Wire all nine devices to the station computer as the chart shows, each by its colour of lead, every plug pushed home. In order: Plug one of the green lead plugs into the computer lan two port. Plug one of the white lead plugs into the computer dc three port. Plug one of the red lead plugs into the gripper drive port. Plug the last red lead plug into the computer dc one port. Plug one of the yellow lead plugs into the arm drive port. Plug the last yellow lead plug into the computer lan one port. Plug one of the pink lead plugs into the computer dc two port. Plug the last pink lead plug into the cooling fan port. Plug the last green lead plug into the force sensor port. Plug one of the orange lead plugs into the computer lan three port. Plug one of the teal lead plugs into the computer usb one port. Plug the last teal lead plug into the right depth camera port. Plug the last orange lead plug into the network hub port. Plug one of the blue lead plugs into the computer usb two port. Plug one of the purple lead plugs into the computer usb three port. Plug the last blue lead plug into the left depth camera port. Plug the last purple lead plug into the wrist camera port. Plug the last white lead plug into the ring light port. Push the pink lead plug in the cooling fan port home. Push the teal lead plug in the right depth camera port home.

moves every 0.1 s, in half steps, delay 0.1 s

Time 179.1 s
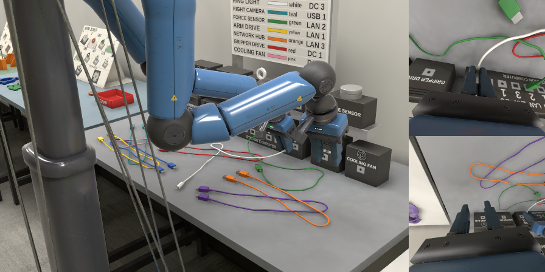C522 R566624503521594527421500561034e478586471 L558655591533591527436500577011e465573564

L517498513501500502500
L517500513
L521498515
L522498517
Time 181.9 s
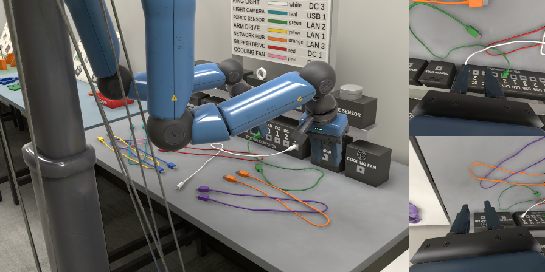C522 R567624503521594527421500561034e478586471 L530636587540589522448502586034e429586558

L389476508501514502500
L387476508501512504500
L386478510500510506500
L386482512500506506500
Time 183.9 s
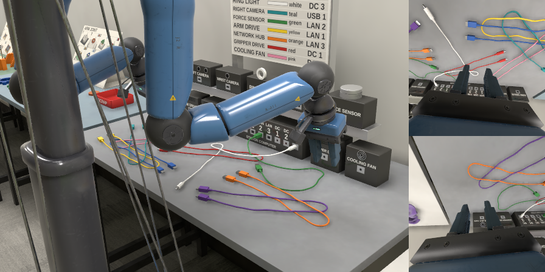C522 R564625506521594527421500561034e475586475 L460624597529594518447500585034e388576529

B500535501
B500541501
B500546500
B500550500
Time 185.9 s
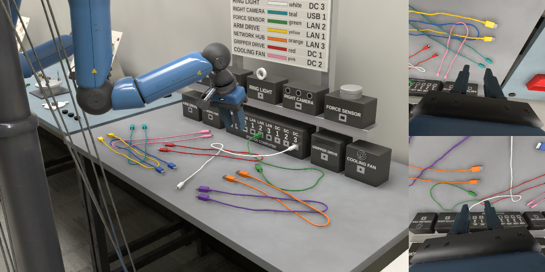C522 R516624565521594527420500560034e427586533 L410624656529594518446500584034e340576586

hold
R486504519500490500500
R473510534499476502500
R458518550498462501500
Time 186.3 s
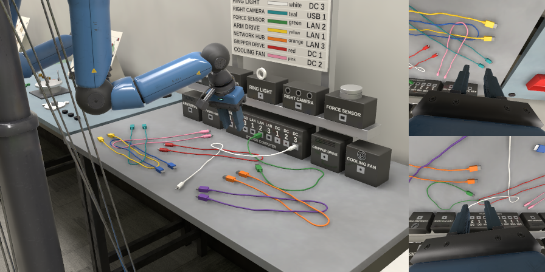C522 R513625569518594528415500553034e427585532 L410624656529594518446500584034e340576586

R446524563499450502500
R436528573499444502500
R430528575499440502500
R428528574501436502500
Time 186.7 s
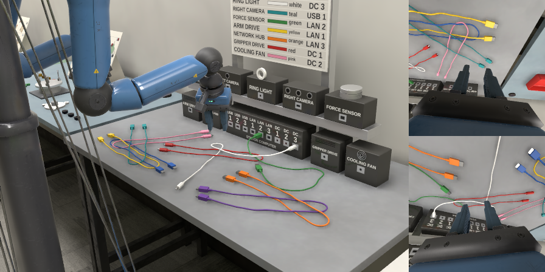C522 R499631584504595532401500514034e426585529 L410624656529594518446500584034e340576586

R428526572501436502500
R427526568503438503500
R428528566503438503500
R429528562506436502500
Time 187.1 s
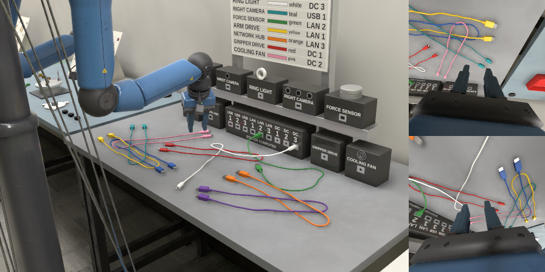C522 R483638600487594530406498466034e431586529 L410624656529594518446500584034e340576586

R429526562506436502500
R428526560505438504500
R428526560507438504500
R431526557507440506500
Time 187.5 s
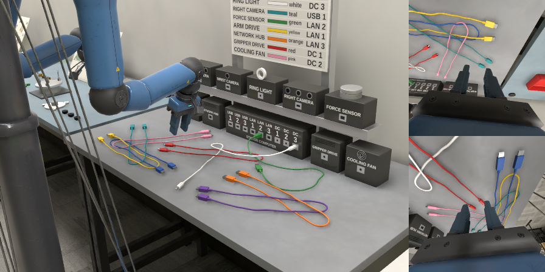C522 R467644613472593524433499426034e437586534 L410624656529594518446500584034e340576586

R436524552507444506500
R451520539505456506500
R467512528505470504500
R483504514503484503500
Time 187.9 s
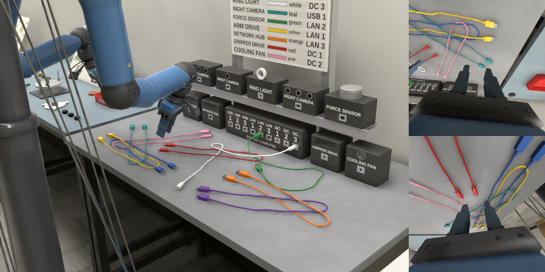C522 R456649622462591516462500408034e441586543 L410624656529594518446500584034e340576586

hold
R500500500
hold
R500502500500502500496
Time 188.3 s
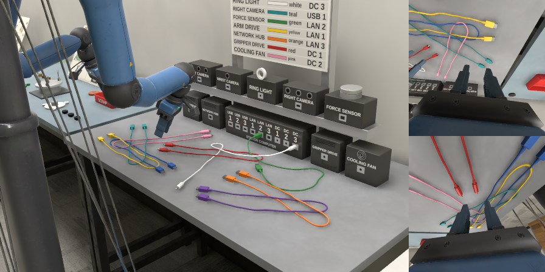C522 R455649622461591515464500407034e442586543 L410624656529594518446500584034e340576586

R505516497
R508534494
R508548494
R508556494
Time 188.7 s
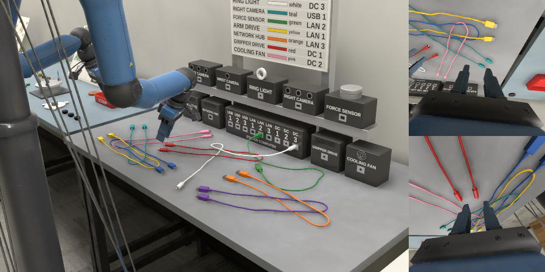C522 R456656621460591515463500407030e442585544 L410624656529594518446500584034e340576586

R507548496
R502532499
R500516500501500498500
hold
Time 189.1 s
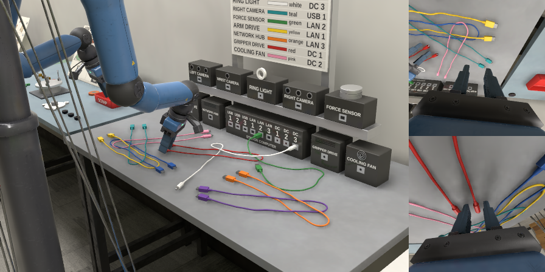C522 R457664621461591515463500407030e443585546 L410624656529594518446500584034e340576586

hold
hold
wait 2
R499500498
hold
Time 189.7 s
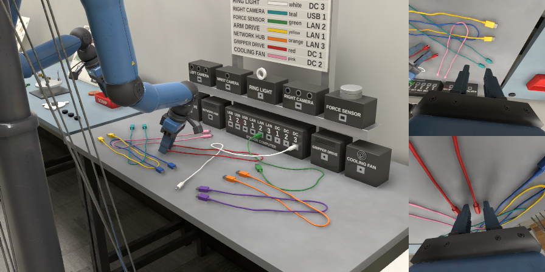C522 R457664621461591515463500407030e443585545 L410624656529594518446500584034e340576586

hold
hold
R500500500500500500470
hold
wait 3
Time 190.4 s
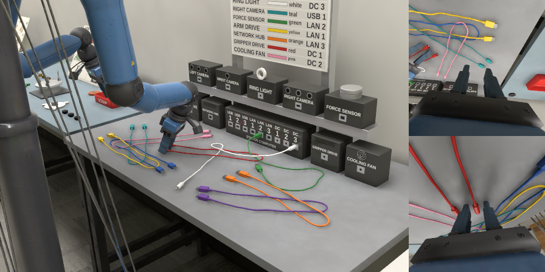C522 R457664621461591515463500407017e443585545 L410624656529594518446500584034e340576586

hold
hold
hold
R500488500
R499468502
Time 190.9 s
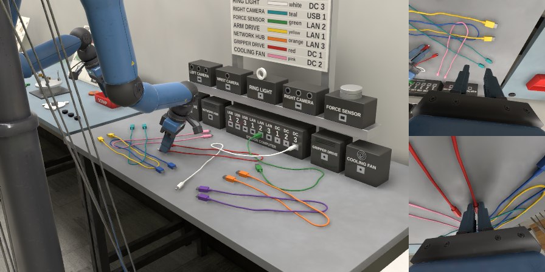C522 R457663621461591515463500407011e443585545 L410624656529594518446500584034e340576586

R499442502502500501500
R498420501
R507412498500506500500
R525416493498516499500
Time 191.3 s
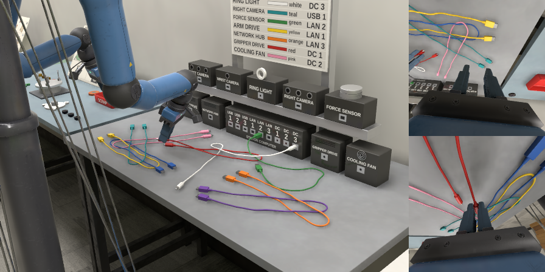C522 R457649621462591517463501407011e441586542 L410624656529594518446500584034e340576586

R554438487498532499500
R587474482498550499500
R608500474497564497500
R616512468497568495500
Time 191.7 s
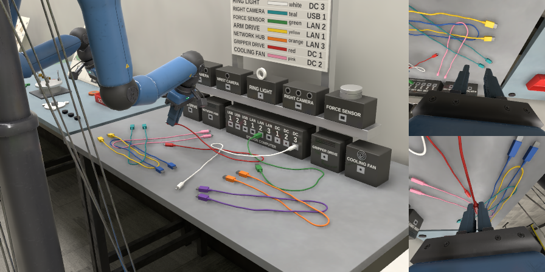C522 R472639618469591526437500423011e441586539 L410624656529594518446500584034e340576586

R617516464499566496500
R614514461499564496500
R613514457499562496500
R615514451499560498500
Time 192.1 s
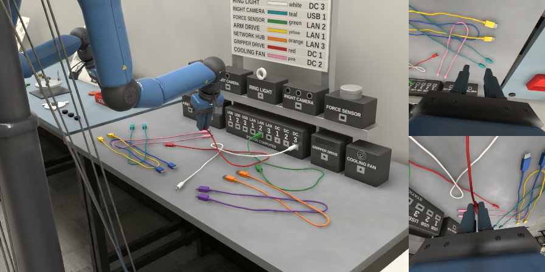C522 R497642609487592537407502462011e442586539 L410624656529594518446500584034e340576586

R614512447501558498500
R611510443501556496500
R608512440501556498500
R607512436501554498500
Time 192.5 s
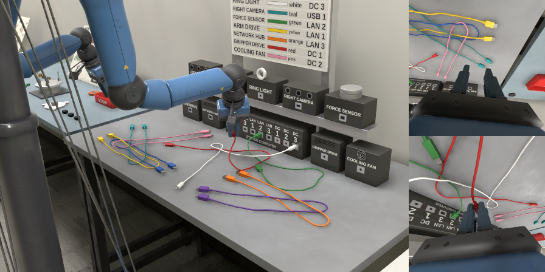C522 R521644597504592540400502505011e448585540 L410624656529594518446500584034e340576586

R604510431501552498500
R601510428501552498500
R600510425501552498500
R596510424502550499500
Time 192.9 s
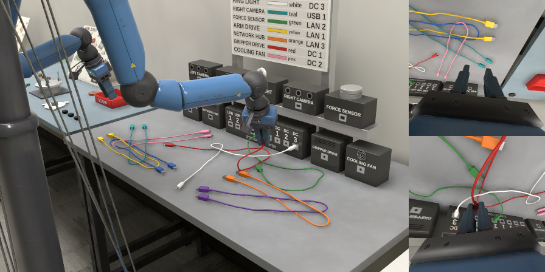C522 R544647582520591536410502544011e457584540 L410624656529594518446500584034e340576586

R592510429502546499500
R588512437502540501500
R582516456502532501500
R573520480500524500500
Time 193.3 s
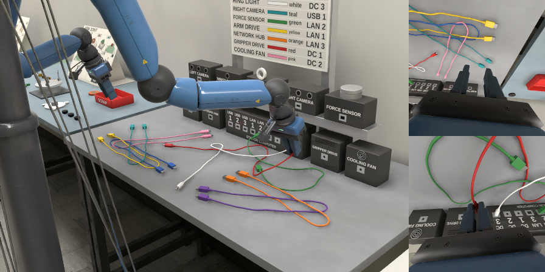C522 R564650568530591530429501570011e471580539 L410624656529594518446500584034e340576586

R558520501500514500500
R541520516500506500500
R522514517
R508504509
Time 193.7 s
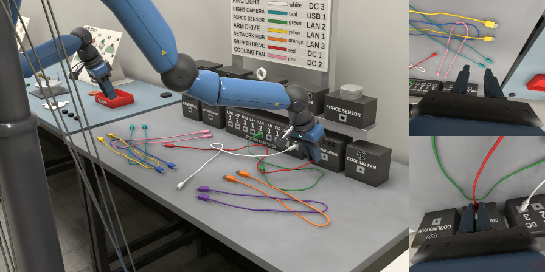C522 R575654568532591527436500577011e482574542 L410624656529594518446500584034e340576586

hold
hold
hold
R504500501499500502500
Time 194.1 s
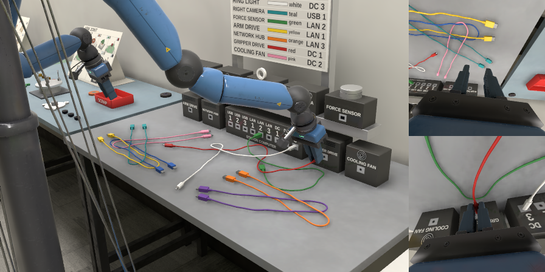C522 R576655569533591527436500577011e483574542 L410624656529594518446500584034e340576586

R509502505
R512502508
R512500510
R512498510
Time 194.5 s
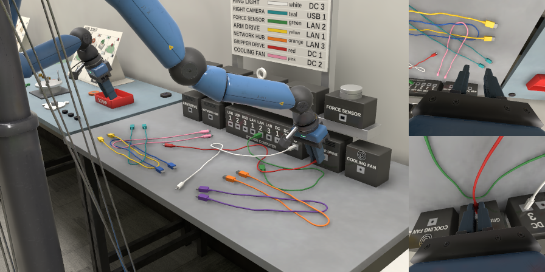C522 R578655570532591527436500577011e486571543 L410624656529594518446500584034e340576586

R513498512
R518498516
R520498516
R519498514
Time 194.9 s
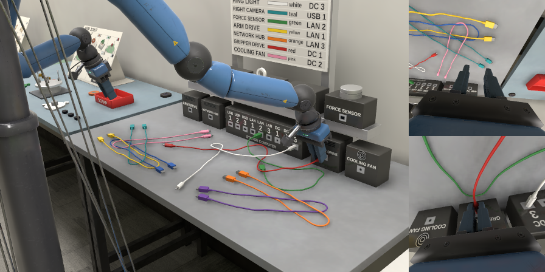C522 R579655571531591526436500577011e491568544 L410624656529594518446500584034e339576586

hold
R506498502
R499498496
R497498497
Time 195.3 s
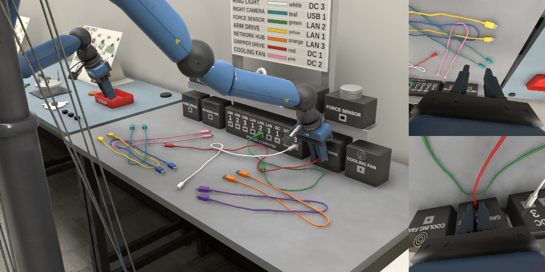C522 R580655572531591526436500577011e489570544 L410624656529594518446500584034e340576586

hold
hold
R498498499500500500523
hold
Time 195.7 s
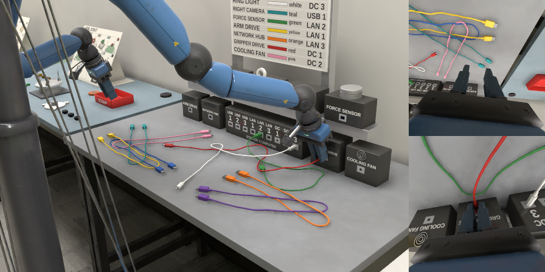C522 R579655572532591527436500577011e489570544 L410624656529594518446500584034e340576586

hold
hold
hold
hold
